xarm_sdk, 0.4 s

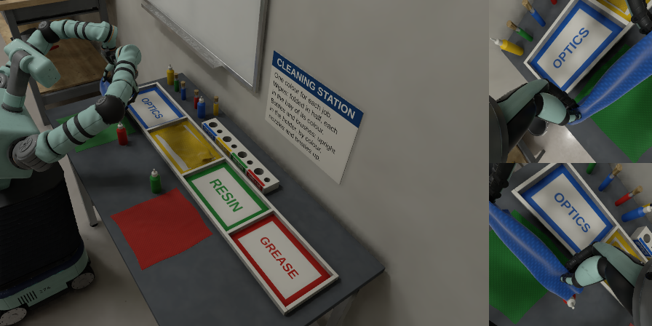R 539 -90 139, -67 5 -74, 74 -2 -67, 2, tips 12 32 105, 18 45 106, 4 47 105. L 546 85 138, -65 2 -76, -76 3 65, 0, tips 13 -31 105, 18 -43 106, 3 -42 105. Base. Camera 95 -1402 1066, 47 56 -68, 80 -60 7
right.set_servo_cartesian([539.1, -90.5, 139.0, -138.0, -1.7, 87.3])
right.set_gripper_position(17)
right.move_thumb(11.7, 31.6, 104.8)
right.move_index(18.2, 44.5, 105.6)
right.move_middle(3.7, 47.2, 105.2)
left.set_servo_cartesian([546.0, 84.6, 138.1, 139.1, -0.4, -91.9])
left.set_gripper_position(0)
left.move_thumb(12.6, -30.8, 104.8)
left.move_index(17.6, -42.8, 105.6)
left.move_middle(3.3, -42.3, 105.4)
base.move(0.0, 0.0, 0.0)

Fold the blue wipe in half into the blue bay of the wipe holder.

right.set_servo_cartesian([539.1, -90.4, 140.5, -138.0, -1.7, 87.3])
right.set_gripper_position(0)
right.move_thumb(12.5, 34.0, 104.2)
right.move_index(17.9, 42.6, 105.6)
right.move_middle(3.8, 46.1, 105.0)
left.set_servo_cartesian([546.2, 84.7, 138.1, 139.1, -0.4, -91.9])
left.move_thumb(12.7, -33.8, 103.9)
left.move_index(17.4, -41.1, 105.0)
left.move_middle(3.4, -42.3, 105.1)
